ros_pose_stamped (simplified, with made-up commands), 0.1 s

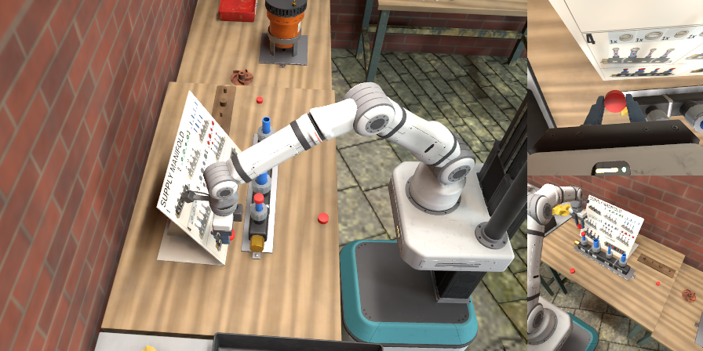R 667 211 124, -1 0 -100, -4 -100 0, 38. Base. Camera 564 941 1276, 1 -63 -78, -100 -2 1
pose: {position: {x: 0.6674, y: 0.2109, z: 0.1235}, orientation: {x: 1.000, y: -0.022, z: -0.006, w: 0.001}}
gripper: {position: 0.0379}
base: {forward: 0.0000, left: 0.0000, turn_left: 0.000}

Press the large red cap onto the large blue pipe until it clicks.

pose: {position: {x: 0.6662, y: 0.1610, z: 0.1432}, orientation: {x: 1.000, y: -0.022, z: -0.006, w: 0.003}}
gripper: {position: 0.0280}
